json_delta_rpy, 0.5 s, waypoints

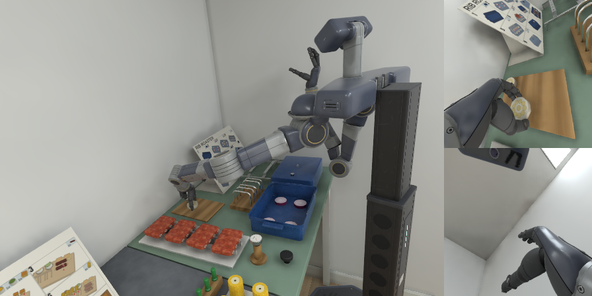R 335 -154 630, 66 14 74, -69 -27 67, 96, tips 15 -12 123, 21 106 124, 4 106 125, -13 107 122, -28 104 102. L 585 408 58, 0 0 -100, -76 65 0, 46, tips 16 -14 124, 24 -75 126, 6 -75 125, -10 -40 61, -21 -39 55. Base. Camera -374 971 694, 73 -60 -33, -66 -73 -13

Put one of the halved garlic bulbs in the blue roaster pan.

{"right": {"position": {"x": -0.3, "y": 0.0, "z": 0.0}, "rotation": {"roll": 0.0, "pitch": 0.1, "yaw": 0.0}, "thumb": {"thumb_x": 0.0, "thumb_y": 0.1, "thumb_z": 0.0}, "index": {"index_x": 0.0, "index_y": -0.1, "index_z": 0.0}, "ring": {"ring_x": 0.0, "ring_y": -0.1, "ring_z": 0.0}}, "left": {"position": {"x": -38.4, "y": -28.6, "z": 66.6}, "rotation": {"roll": 0.1, "pitch": -0.1, "yaw": -5.7}, "grip": 0.32, "thumb": {"thumb_x": 0.8, "thumb_y": -15.8, "thumb_z": -1.9}, "index": {"index_x": -0.9, "index_y": 7.5, "index_z": -1.1}, "middle": {"middle_x": 0.0, "middle_y": 8.2, "middle_z": -2.0}, "ring": {"ring_x": 0.0, "ring_y": -0.9, "ring_z": -4.2}, "little": {"little_x": -0.4, "little_y": -1.0, "little_z": -2.8}}, "base": {"forward": 0.2, "left": -0.1, "turn_left": 0.0}}
